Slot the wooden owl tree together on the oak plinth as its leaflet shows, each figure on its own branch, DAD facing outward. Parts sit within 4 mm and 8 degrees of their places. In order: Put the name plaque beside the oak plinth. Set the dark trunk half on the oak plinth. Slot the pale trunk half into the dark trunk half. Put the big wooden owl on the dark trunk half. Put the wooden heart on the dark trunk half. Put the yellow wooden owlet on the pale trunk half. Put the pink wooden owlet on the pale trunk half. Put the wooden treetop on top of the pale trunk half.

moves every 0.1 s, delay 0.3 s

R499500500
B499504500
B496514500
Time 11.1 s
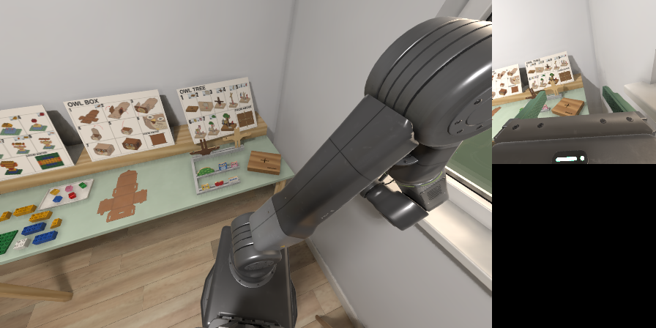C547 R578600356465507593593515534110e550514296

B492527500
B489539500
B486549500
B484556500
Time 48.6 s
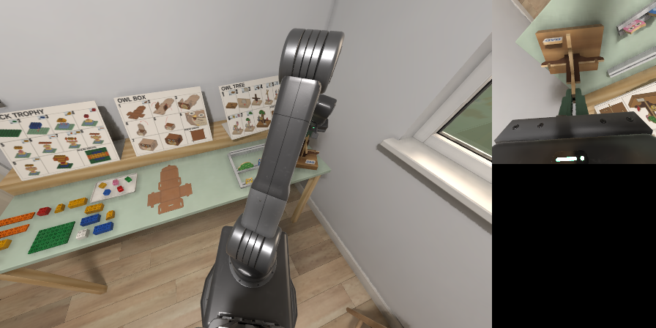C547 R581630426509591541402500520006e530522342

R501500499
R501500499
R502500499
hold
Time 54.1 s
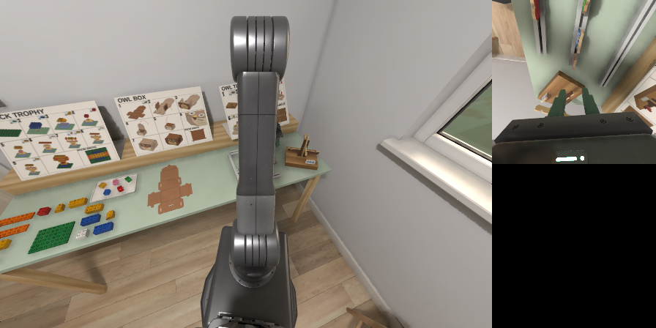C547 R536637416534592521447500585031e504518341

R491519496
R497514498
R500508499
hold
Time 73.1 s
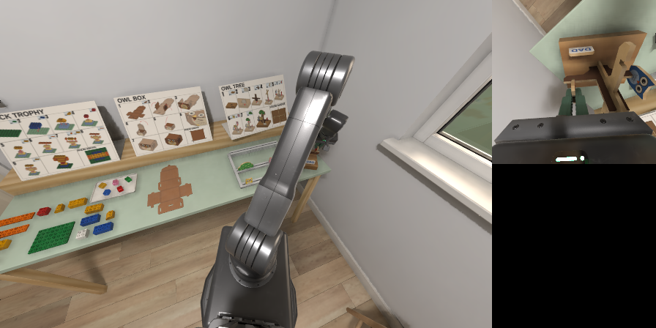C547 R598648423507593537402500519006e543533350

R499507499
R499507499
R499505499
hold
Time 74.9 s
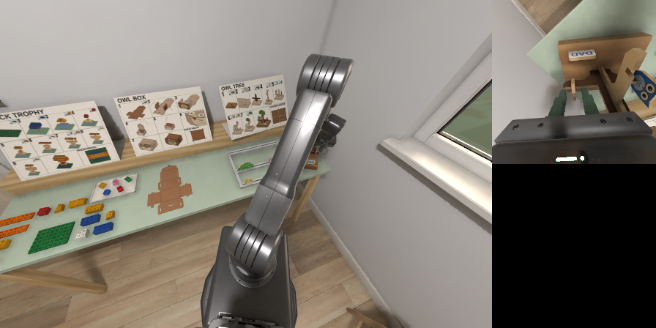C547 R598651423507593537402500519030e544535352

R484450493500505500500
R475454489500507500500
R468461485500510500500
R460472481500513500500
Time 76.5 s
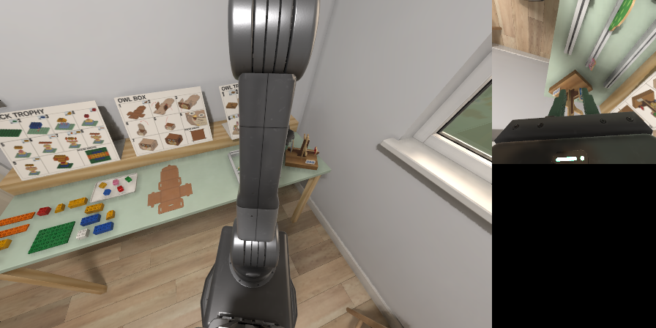C547 R540625396528592526433500575030e507508317

R459529480500513501500
R460531481500513501500
R462532482499513501500
R470531485499510501500
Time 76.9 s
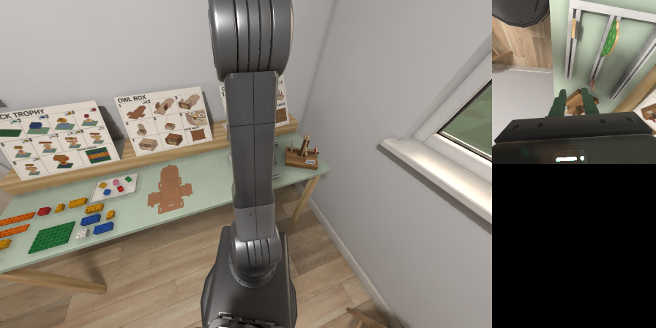C547 R521636388533592519450500587030e500509321

R479528490500507501500
R489522494500504501500
R496515498
R500508499
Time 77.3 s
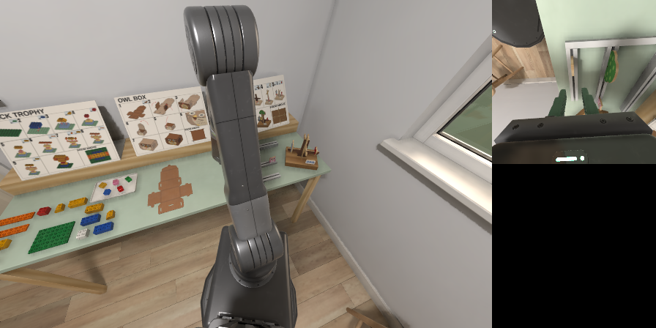C547 R507650381536592513464500593030e490514330

R501504499
hold
hold
hold
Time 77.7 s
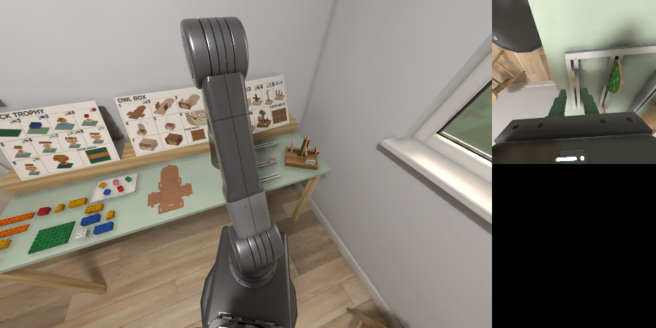C547 R505656380535593512467500594030e486517337

hold
hold
R501500500
R502500500
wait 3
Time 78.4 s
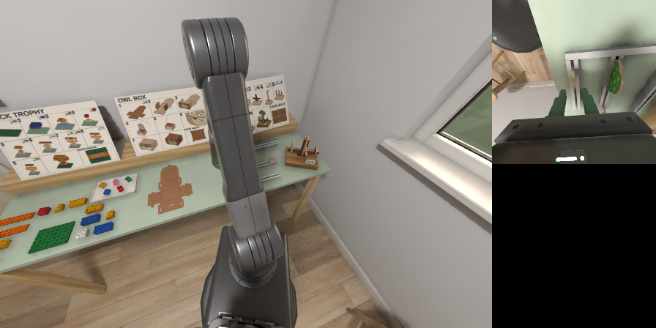C547 R505656380535593513467500594030e486518337

R500507500
R501515500
R501519500
R501520499
R501517499
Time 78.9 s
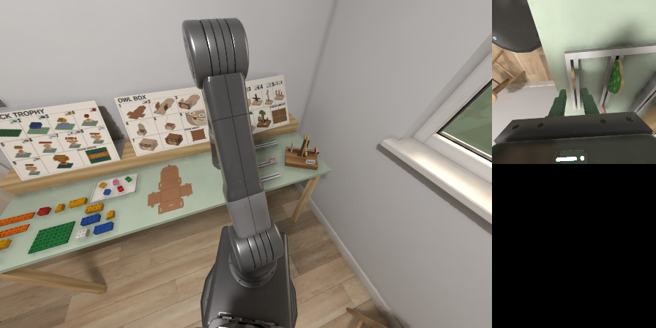C547 R505657380535593513466500594030e486518339

R500512499
R500506499
hold
hold
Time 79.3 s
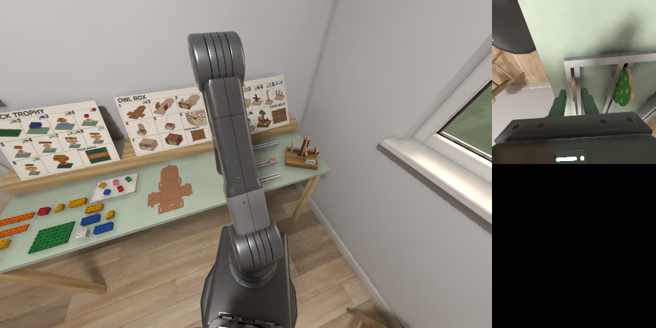C547 R505665380535593512467500594030e485524347

R500499500500500500470
hold
hold
hold
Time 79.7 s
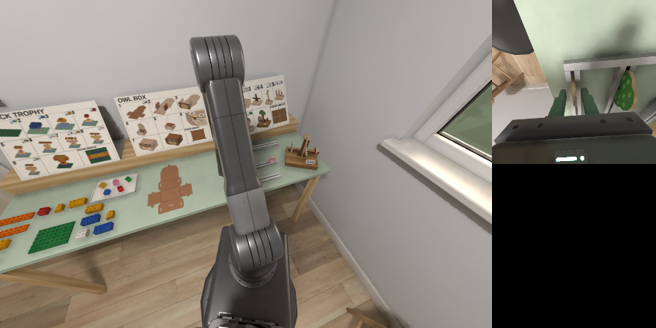C547 R505667380535593512467500594030e484525349

hold
hold
R500498499
R500491499
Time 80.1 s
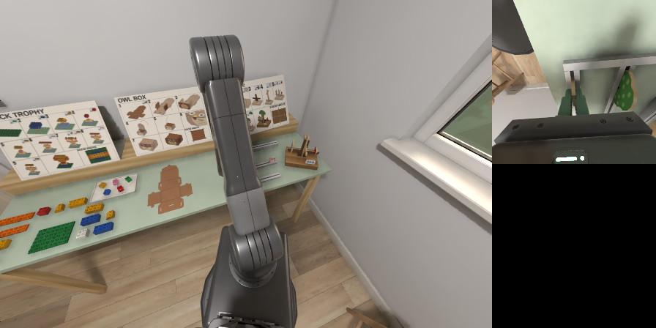C547 R505667380535593512467500594005e484525349

R502484499500501500500
R508478502500502500500
R516474505500503500500
R528472509500506500500
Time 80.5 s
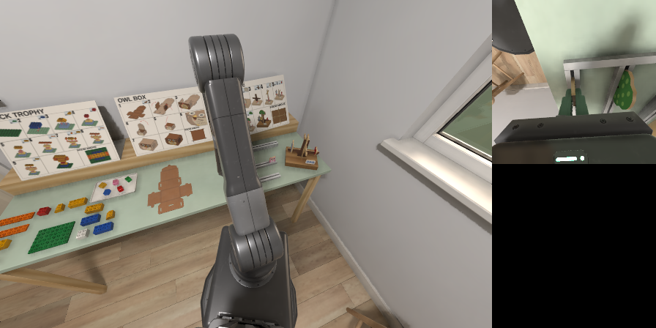C547 R505666380535593512466500594006e484524347

R536471514500508499500
R541472516500508499500
R543473516500508499500
R544474516500509499500
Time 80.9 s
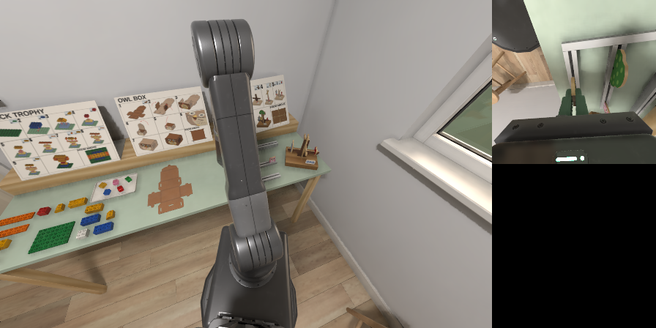C547 R512655383535593511471500596006e490518339

R544475516500509499500
R545476517500509499500
R545477517500509499500
R545479517500510499500
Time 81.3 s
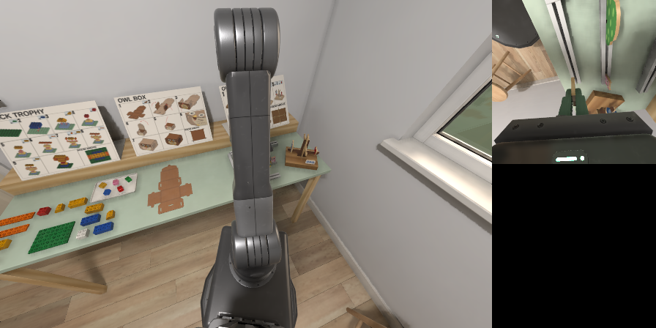C547 R530643390536593506484500599006e500514334

R545480517500510499500
R546481517500509499500
R546482517501509499500
R545484517501509499500
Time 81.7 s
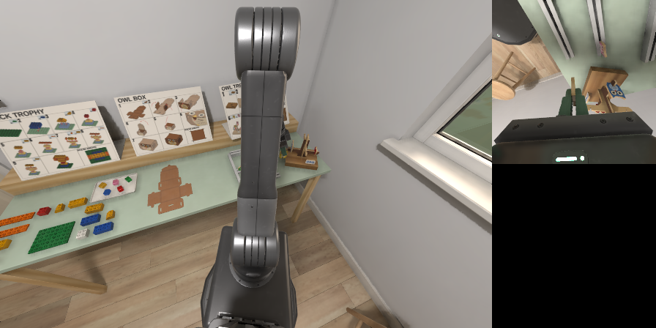C547 R549634397537593501498500600006e509515335

R542488516500509499500
R533496512500507500500
R523504508500505500500
R511509504
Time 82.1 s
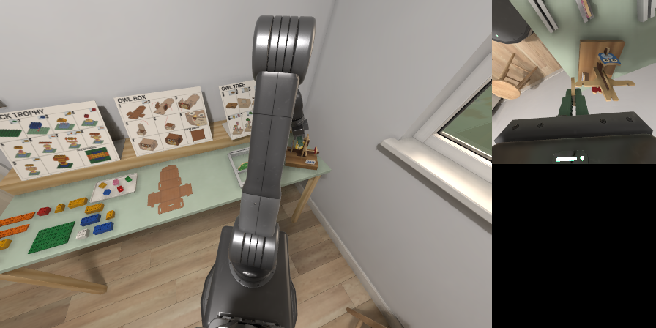C547 R569626405537593496512500599006e517518339

R503511501
R499506499
hold
R499499499
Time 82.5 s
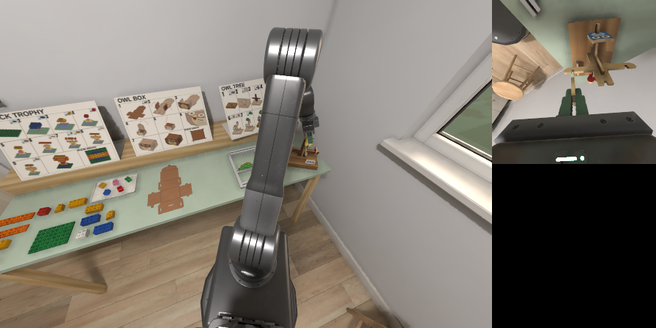C547 R579627409536593492520500598006e522522345

hold
hold
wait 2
R499499499
hold
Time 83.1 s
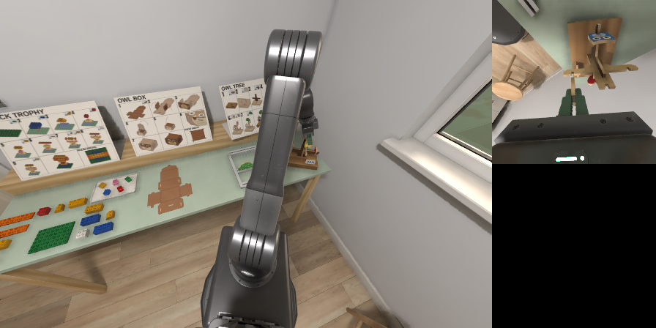C547 R579629409537593493519500598006e522523346

hold
R499500499
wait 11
R500507498
R501514498
R501514499
R500510499
R500508499
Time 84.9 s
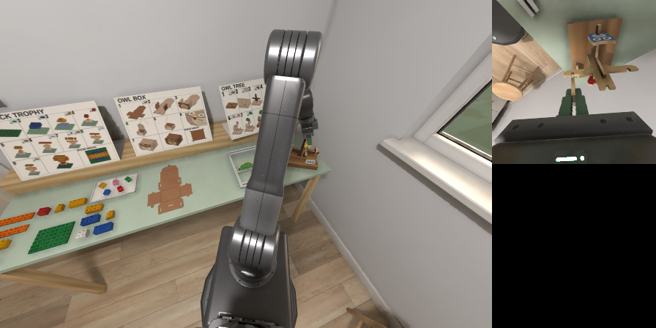C547 R579630409536593493519500598006e523523347

R500508499
R499507499
R499507499
R499507499
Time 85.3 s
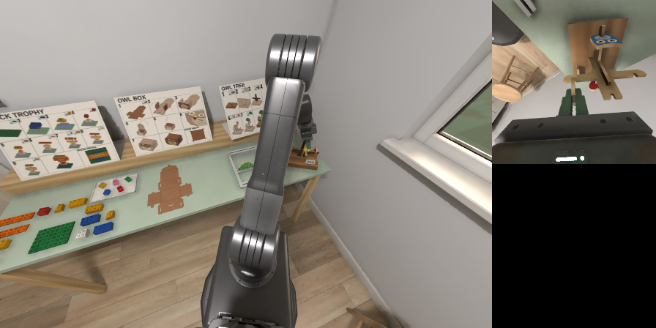C547 R580636408537593493519500598006e524525349

R500508499
hold
hold
R499500500
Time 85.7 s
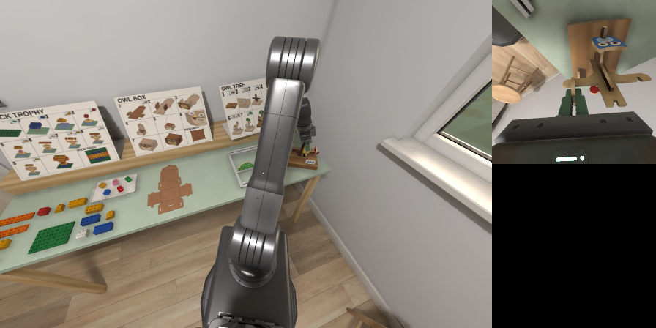C547 R580639408537593493519500598006e524526351

hold
R500500500500500500524
hold
hold
hold
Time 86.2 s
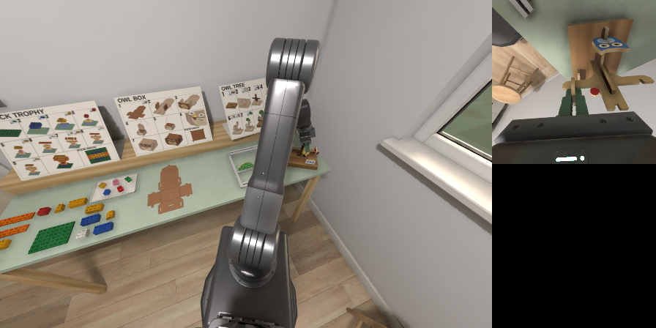C547 R580641409537593492519500598006e524527352

R499500499
hold
R499497499
R500490499
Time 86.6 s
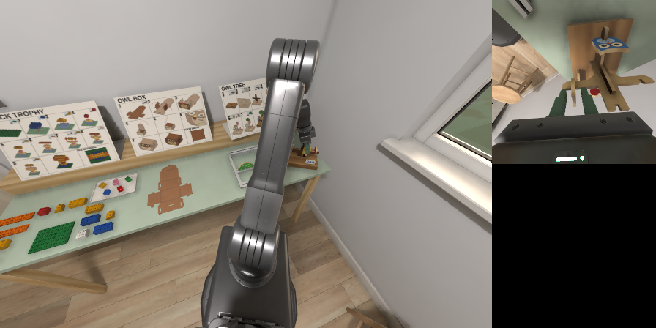C547 R580641409536593492519501598030e524527352

R499481499
R496477500500499500500
R490477501500496500500
R478487504500492499500
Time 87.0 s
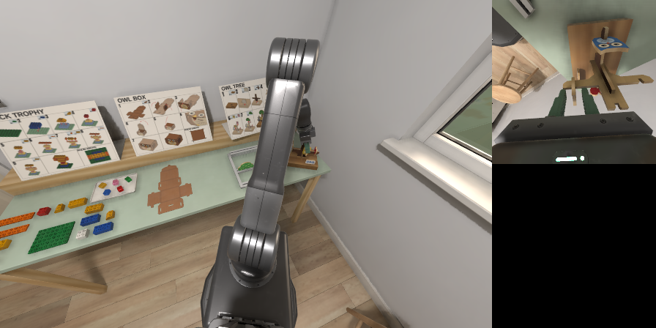C547 R580639408537593492519500598030e524526351

R466498507500488499500
R458509509500485499500
R455515510500483499500
R455520510500483499500
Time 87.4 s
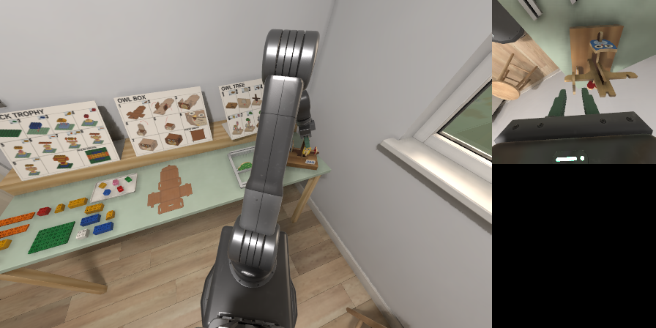C547 R575631410537593495513500599030e520522346

R456523509501484499500
R459526509501485500500
R463528508501486500500
R472527506500489500500
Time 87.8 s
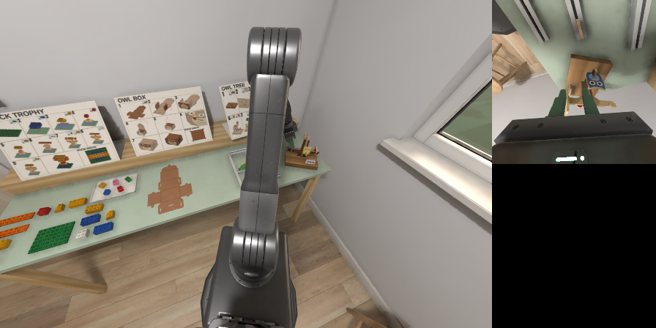C547 R556637414539592504489501599030e512522347

R482525503500493500500
R492519501
R498514499
R500507499
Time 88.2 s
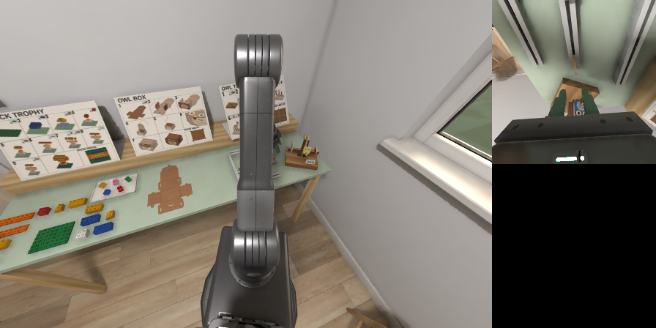C547 R541649418539591512469501595030e505526353

R500503499
hold
hold
hold
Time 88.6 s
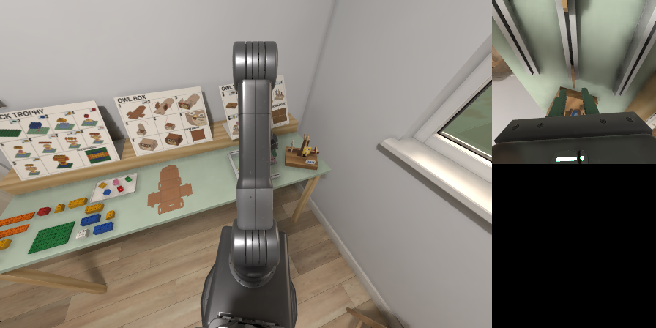C547 R539656418538591513467500594030e504529357

hold
hold
R501499499
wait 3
R500507500
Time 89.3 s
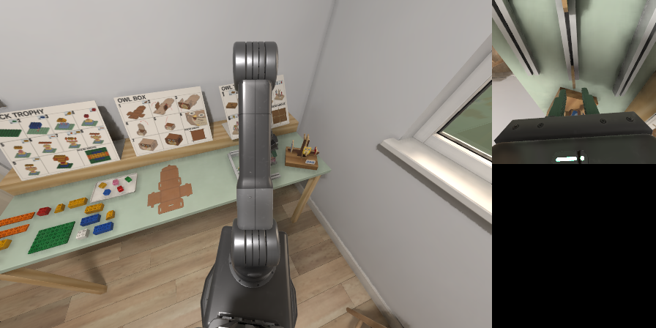C547 R539656418538591513467500594030e505529357

R501514500
R501519499
R500520498
R500516499
R500512499
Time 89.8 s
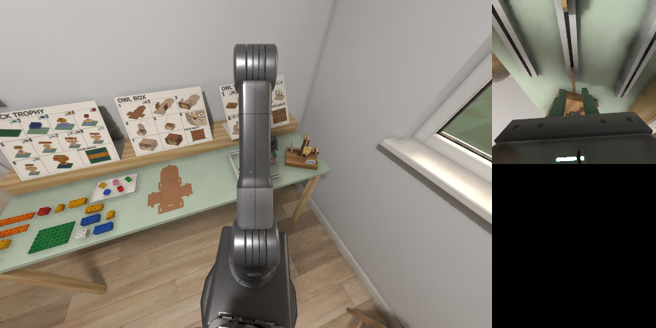C547 R539659418538591513467500594030e505531359

R500506499
hold
hold
R500499499500500500470
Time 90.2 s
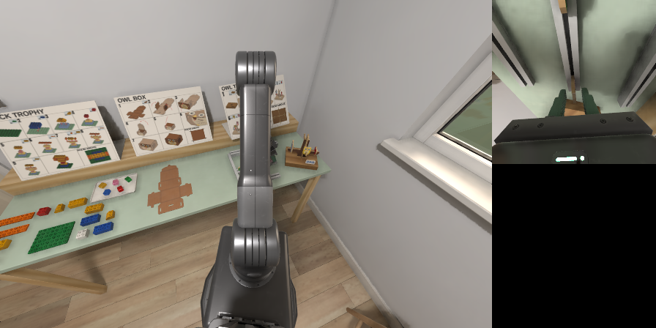C547 R539666418538591513467500594030e505535364

hold
hold
hold
hold
hold
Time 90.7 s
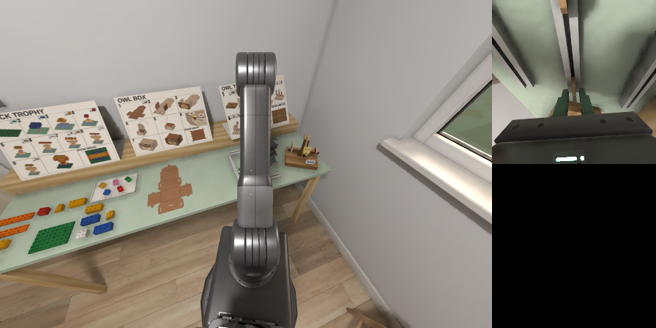C547 R539667418538591513467500594009e505535364

R500498499
R500491499
R500482499
R502472500
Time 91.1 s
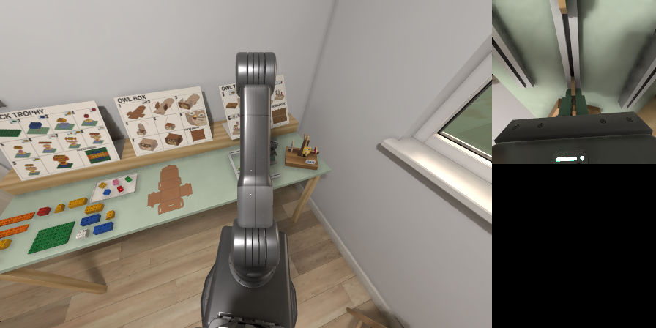C547 R539667418538591513467500594006e505535364

R505464502501502500500
R512457505500504500500
R519454508500506500500
R527456512500509500500
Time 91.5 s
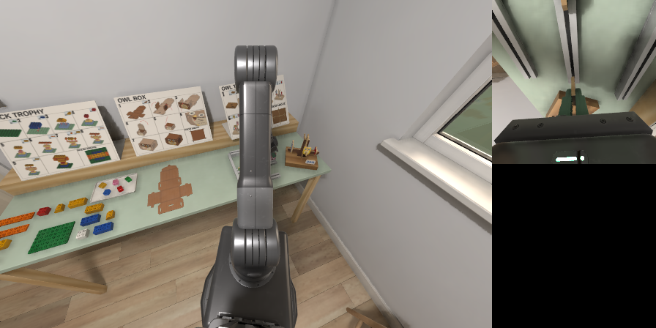C547 R540658418538591513467500594006e505531360

R533459515500511499500
R537464518500512499500
R540469519500513500500
R543474520500514500500
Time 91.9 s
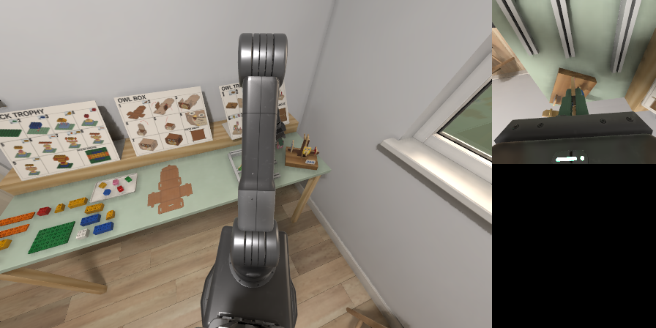C547 R549639423539592509478500598006e508525352

R545478521500515499500
R545485521500515499500
R544491521500514499500
R536501516500511500500
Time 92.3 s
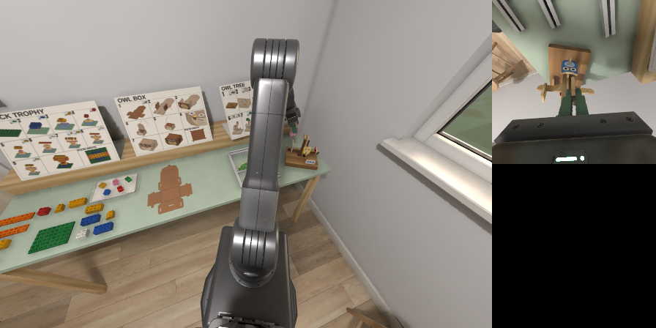C547 R567626432540592501498500600006e515527354

R524510511500508500500
R512513505501504499500
R503512501
R499506499
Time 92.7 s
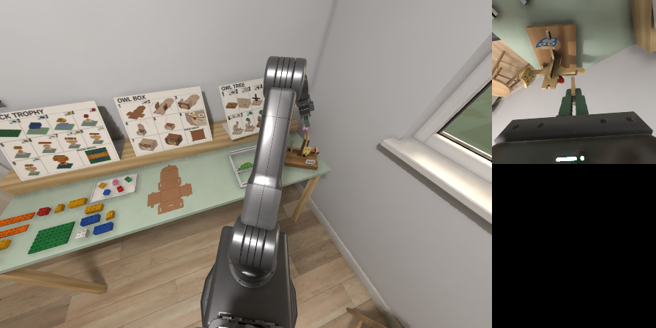C547 R584625440539592493517501599006e524538364

R499501499500500500500
R499499499
hold
hold
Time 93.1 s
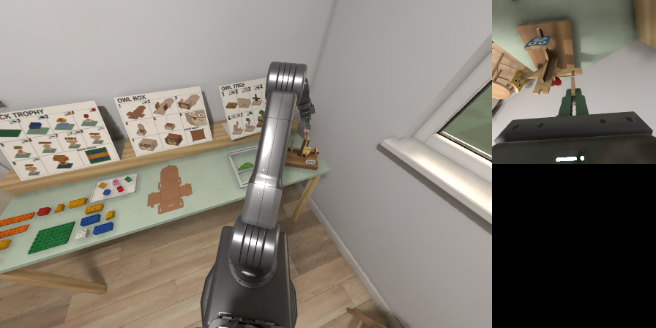C547 R586629441540591492519500598006e526542367

hold
hold
R499499499
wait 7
R500507500
R500514500
R500515500
R500510499
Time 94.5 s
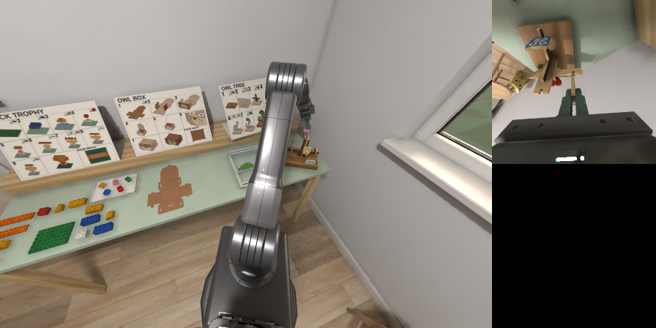C547 R586629441540591492519500598006e526542367

R500507499
R499507499
R499507499
R499507499
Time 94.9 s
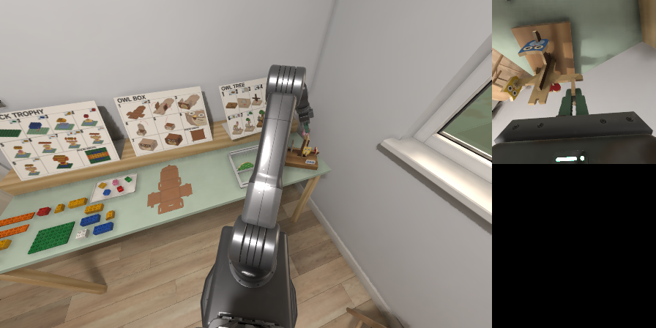C547 R586635441540591492519500598006e527544369

R500507499
R500508499
hold
hold
